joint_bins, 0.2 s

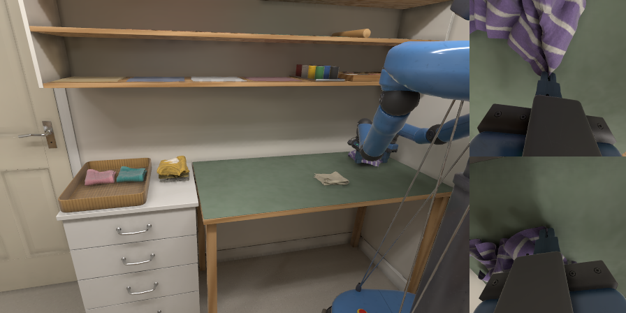R joints -6 50 39 1 -85 79, 710 -148 17, 6 2 -100, -95 -29 -6, 3. L joints -16 36 69 1 -101 -59, 631 49 41, 6 -4 -100, -97 -25 -5, 2. Torso joints 623. Base. Camera -847 753 620, 93 2 -36, 3 -100 2

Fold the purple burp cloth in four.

128 119 151 128 114 131 0 128 128 128 128 128 128 0 128 128 128 128
